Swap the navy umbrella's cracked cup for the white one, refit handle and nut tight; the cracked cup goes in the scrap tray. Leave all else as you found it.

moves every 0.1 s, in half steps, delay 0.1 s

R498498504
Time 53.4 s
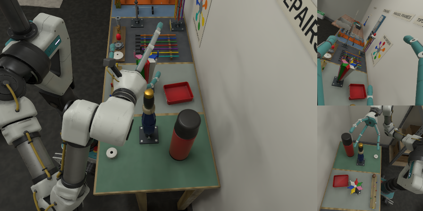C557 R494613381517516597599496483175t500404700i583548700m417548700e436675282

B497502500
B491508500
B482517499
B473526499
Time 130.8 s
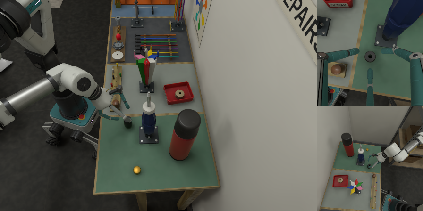C557 R473701375542590510477522405061t500463700i532518699m468519699e365631318

hold
hold
R504504502
R507516502499500498500
R508536504e506508501
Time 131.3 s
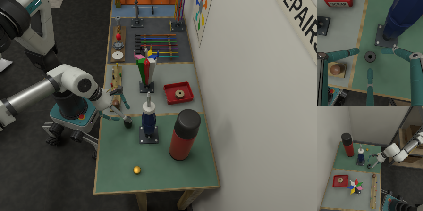C557 R473702375542590510477522405061t500463700i532518699m468519699e366631318

R505552503e503514500
R501562504e503518500
R498562504e500524500
R498550504e500518500
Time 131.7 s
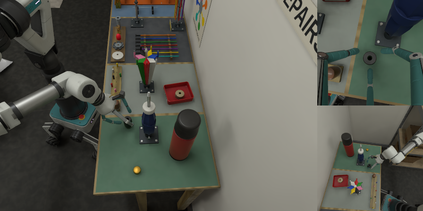C557 R474712375543590510477522405061t500463700i532518699m468519699e367634319

R498536501
R498518501
hold
hold
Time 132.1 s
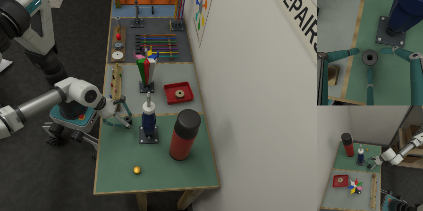C557 R474717375543590510477522405061t500463700i532518699m468519699e368635319

hold
R498498504500502500500t500503500i498499500m502499500
Rt500509500i493496500m506496500
R498498504500504500500t500512500i490494500m510494500
Rt500512500i490494500m510494500
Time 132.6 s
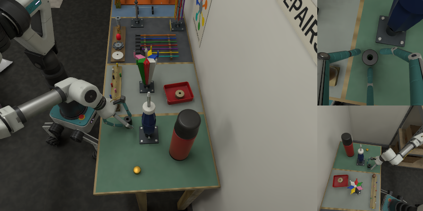C557 R474718375543590510476522405046t500472700i526515699m474515699e368635319

R500496503500504500500t500505500i491495500m510494500
Rt500501500i500501500m499500500
R500498503500504500500t500508497i491495497m508495497
R498496504t500517495i481490493m518490494
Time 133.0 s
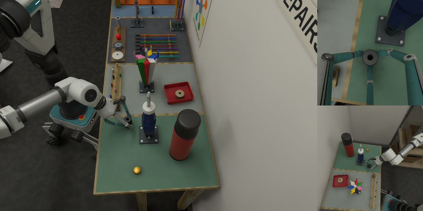C557 R474717375543590509474522406036t500476699i521513699m478512699e368636319

R498488504t500522493i474484490m526486490
R498474504t500520494
R498454501500502500500i475483490
R498436501m524486491
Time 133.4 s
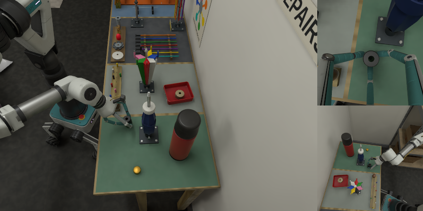C557 R474714375543590509473522406033t500479699i520513699m480512699e368635319

R500412503498504501500
R501392504500506503500e500460500
R501376504500508503500e504454502
R501368504500510503500e505446503
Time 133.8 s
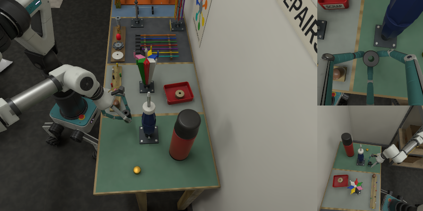C557 R475697375543590507470522407033t500479699i520513699m480512699e368629319

R500364503499510506500i476482490
R503364503499510506500
R507366502499508506500
R508366501500508503500
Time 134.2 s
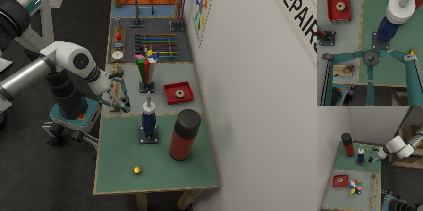C557 R475674374540591505464521409033t500479699i521512699m480512699e371619320

R510364500500508503500
R512364498500510503500e524442517
R516366497498510504500e529438520
R521368493498510504500e532440523
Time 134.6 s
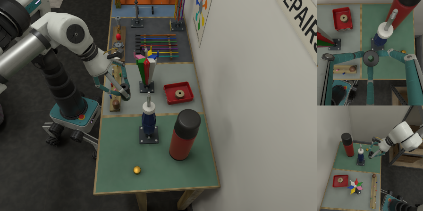C557 R477651373539592503458520411033t500479699i521512699m481512699e376609323

R530374489498510504500e537442526
R540386485500508503500
R555418478500508503500
R568452473498508501500
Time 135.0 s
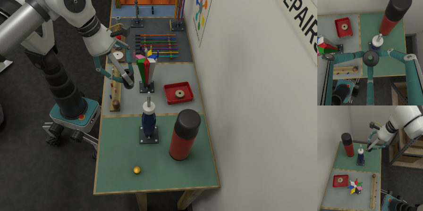C557 R484632370537593501453519414033t500479699i521512699m481512699e384600328

R574482467498506501500
R573500469498506501500
R553508477
R535512486499504498500
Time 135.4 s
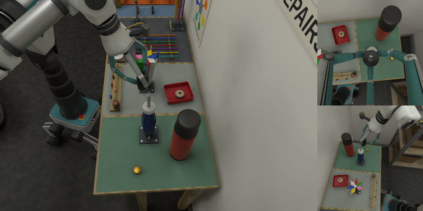C557 R496631365535594499450518415033t500479699i521512699m481512699e393598332

hold
hold
R500500503
hold
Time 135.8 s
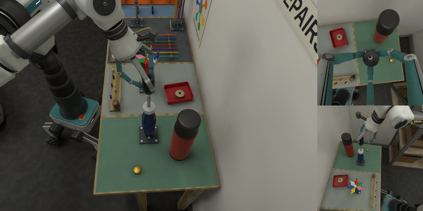C557 R498632364536593498449518416033t500479699i521512699m481512699e394599332

hold
hold
R498498504
R498500507497500500500
R498506507t500518494i475482489
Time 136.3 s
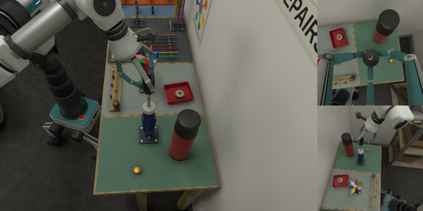C557 R498632364536593498449518416033t500479699i521512699m481512699e394599332

R498512507
R498518504
R498522504499500498500e491510492
R498532504e490512490
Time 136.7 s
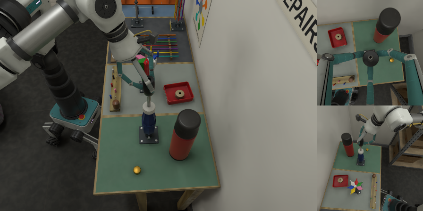C557 R498636364536593497449517416033t500478699i521512699m481512699e393600332

R498544504
R497562503
R498574501
R500572503
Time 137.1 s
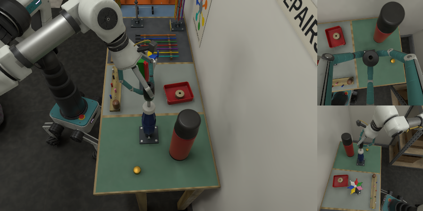C557 R498646364537593497449517415033t500478699i521512699m481512699e392604329

R498558504
R498540504
R497528503
R498514504
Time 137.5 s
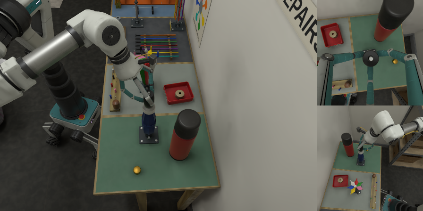C557 R498654364537593497449517416033t500478699i521512699m481512699e391608328

R498506504
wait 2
Rt500509498i487491496m511493497
R500502503500498500500t500500501i500500501m500500501
R500502503500496500500t500499500i501500500m499500500
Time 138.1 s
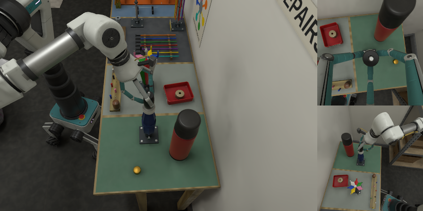C557 R498655364537593497450517415035t500477699i522512699m480512699e391609328

R500500503t500499500i501501500m499501500
R500490503t500498499i501501499m498501499
R500474503t500498500i501501500m498501500e497486503
R498446501t500493500i505503500m494503500
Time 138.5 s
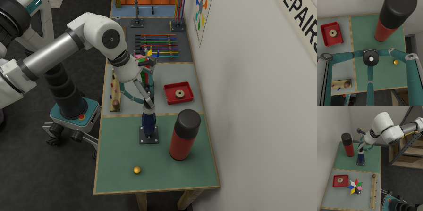C557 R498654364537593498451517415039t500475699i524513699m478513699e391608328

R497424503498498501500
R496416498497490500500i503502500
R493422488492482499500t500498500m498501500
R484442456483462496500
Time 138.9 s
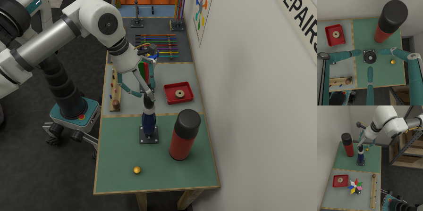C557 R498642363537593498455516412051t500468699i528516699m473516699e391603330

R475458425475444492500m499500501
R466476393467428491500e429522468
R462492381462418492500
R464520384459416495500
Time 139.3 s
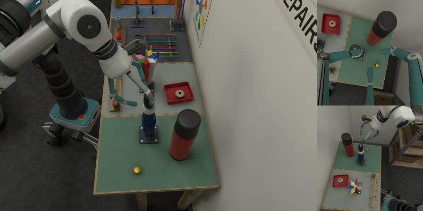C557 R494636347543590497492501400052t500468699i528516699m472516700e381606325

R469550396459414497500t500500501
R475582417457414502500
R481604436457412504500
R486620455457412507500e466542487
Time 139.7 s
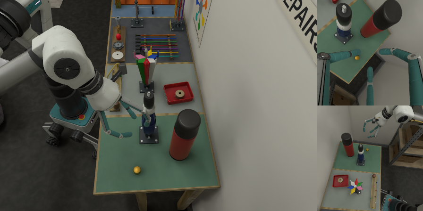C557 R489649331544590498542477412052t500468700i528516699m472516700e372615321

R492626465458412512500
R495626475461412516500
R498624481465412521500
R500622487468414524500
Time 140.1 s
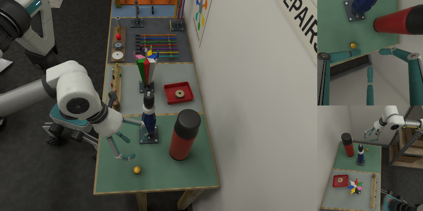C557 R488671325537593498582467453052t500468700i528516699m472516700e371620320

R502618490472416526500
R503614495476420528500e553516511
R503612495480420529500
R504608499486422530500
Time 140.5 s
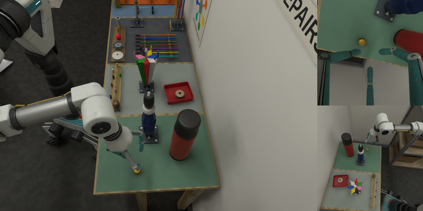C557 R488692323522598499598478502052t500468700i528516699m472516700e379624321

R504606499489424530500
R506596501493430529500
R504582502495440525500
R503560503498458517500
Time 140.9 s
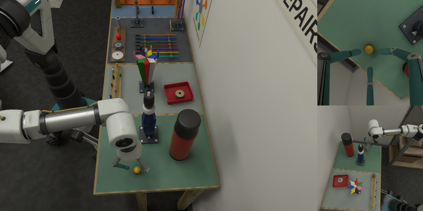C557 R488710322505600500590496544052t500468700i528516699m472516700e392628325

R501540502500474510500
R498520501
R498506501498496501500
R498498504
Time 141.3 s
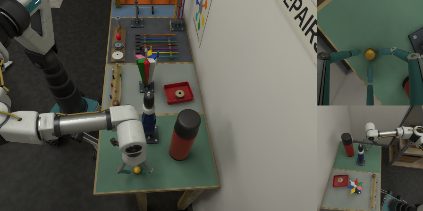C557 R488716322500600500584500554052t500468700i528516699m472516700e396630327

hold
hold
hold
R498504501t500501500i499500500m501499500
R498512501
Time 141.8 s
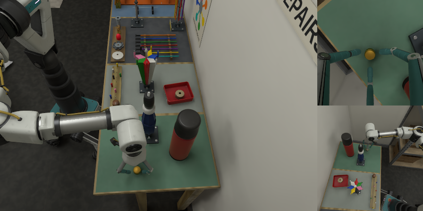C557 R488716322500600500584500554051t500468700i528516699m472516700e396630327

R498524501
R500532503
R500532503
R500524503
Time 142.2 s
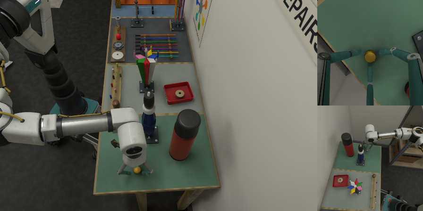C557 R488721322500600500584500554050t500468700i527516699m473515700e396633327

hold
R497504503
hold
hold
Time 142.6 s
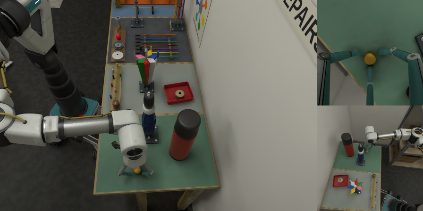C557 R488723322500600500584500554050t500468700i527516699m473515700e396634328

hold
R498496501500498500500t500504500i498499500m503499500
R498496501500496500500t500509500i493496500m508496500
Rt500513500i490494500m511494500
R500496503500496500500t500506500i490494500m509494500
Rt500506500i496498500m505497500
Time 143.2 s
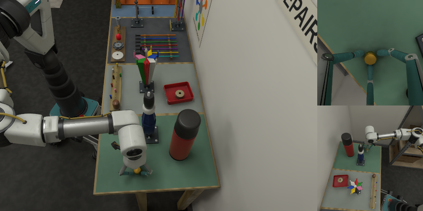C557 R488723322500600500583500555030t500479700i519511699m481511700e396634328

R498498504500496500500t500506498i496498498m505497498
Rt500514495i486492495m515492494
R497496503500496500500t500520492i476486490m524486489
R498486501t500521492i474484489m526484488
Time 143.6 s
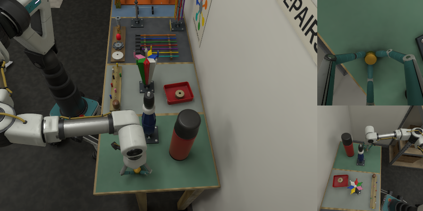C557 R488723322500600500582500557027t500482699i518511699m483511699e396634328

R500472503499496498500t500519493
R498450504496484495500i474483489m525484489
R496432508494466492500
R495410512488444489500e467464485
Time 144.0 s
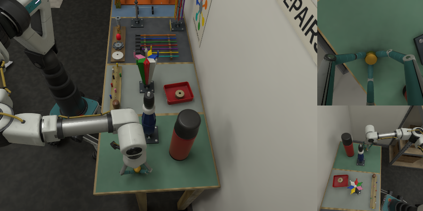C557 R488718322501600499579500562026t500483698i518511699m484510699e394632326

R496396514486428486500
R496386517483420488500
R496382517481416490500
R497380518478412492500
